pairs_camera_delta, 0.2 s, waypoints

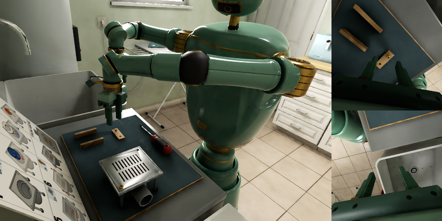R -222 -134 963, -8 87 48, -81 22 -54, 60. L -194 32 792, -8 88 47, 41 -40 82, 45. Base. Camera 499, 8 -87 -48

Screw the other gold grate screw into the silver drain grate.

R: position x=+0 y=+0 z=+0 rotation rx=+0.2 ry=-0.2 rz=-0.1 | L: position x=+1 y=+24 z=+18 rotation rx=+0.0 ry=+0.1 rz=+0.2 grip=-21 | base forward=+0 left=+0 turn_left=+0.0
